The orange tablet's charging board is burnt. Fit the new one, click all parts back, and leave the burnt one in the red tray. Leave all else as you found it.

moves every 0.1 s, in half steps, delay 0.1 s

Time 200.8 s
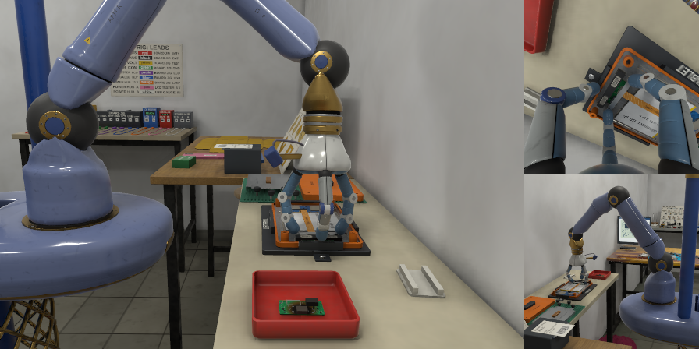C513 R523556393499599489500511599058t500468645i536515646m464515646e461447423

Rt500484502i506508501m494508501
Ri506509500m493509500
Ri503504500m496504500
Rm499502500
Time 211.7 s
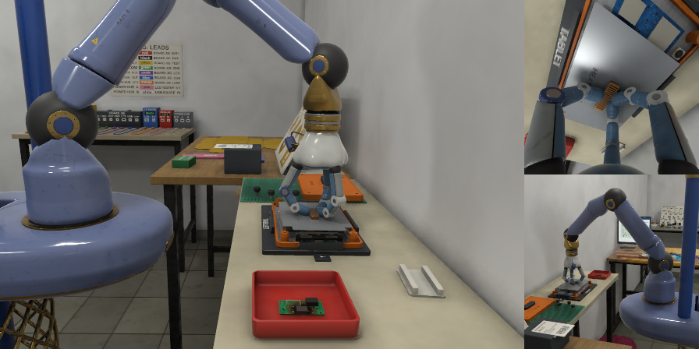C513 R525556409500600500600500500008t500480632i506505633m495505632e462450433

R501508498
R500512500
R500514500
R500512500
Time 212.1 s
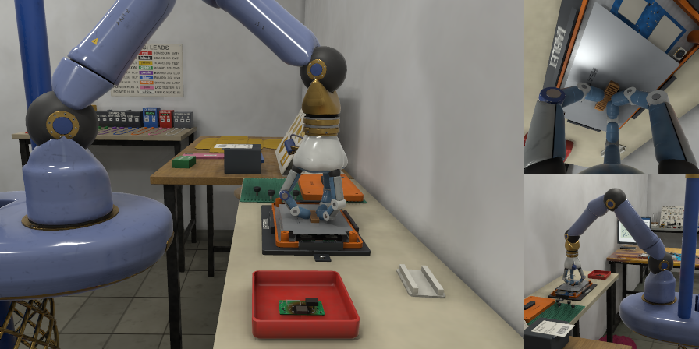C513 R525559409501600501600499500008t500480633i506505633m495505632e462450433

R500514500
R500518500
R500520500t500509496
R500522500
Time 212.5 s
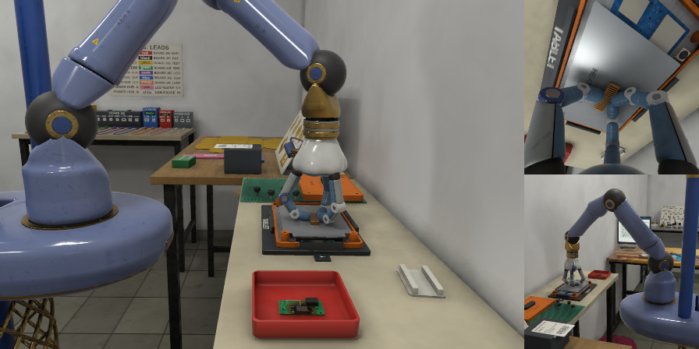C513 R525559409501600501600499500008t500479631i506505632m495505631e463450433

Rm509493493
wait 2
R500510500
R500502500
R500498500
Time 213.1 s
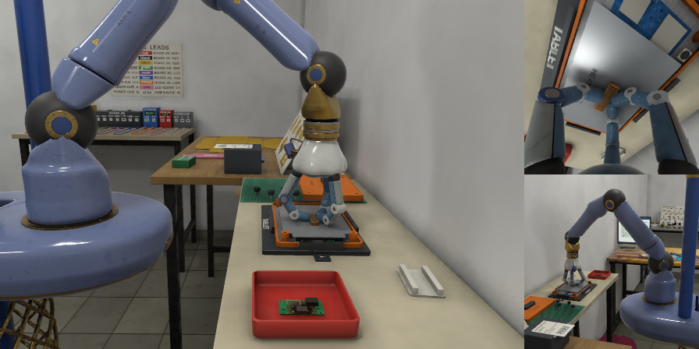C513 R525559409501600501600499500008t500479631i506505632m495505631e463450433

R500496500t500507497i492494494m507494494
Rt500502499i497498498m502498498
Rt500499499i500500499m500500499
R500498500t500498499i501501499m499501499
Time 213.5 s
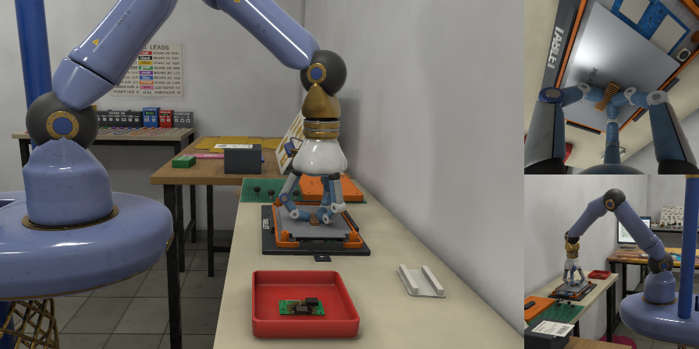C513 R525559409501600501600499500009t500479632i506505632m494505632e462450433

Rt500498499i502501499m499501499
Rt500498499i502501499m498501499
Rt500496500i503502500m497502500
Rt500498501i508504501m491504501
Rt500501501i508504501
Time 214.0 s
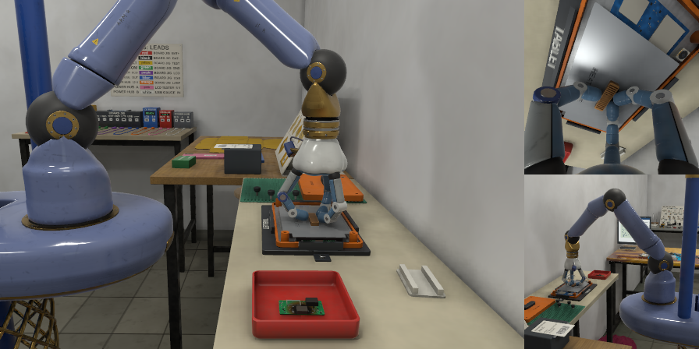C513 R525559409501600501600499500018t500475631i510508632m490508631e462450433

Rt500504501m493503501
Rt500505501m496501501
Ri502500500
hold
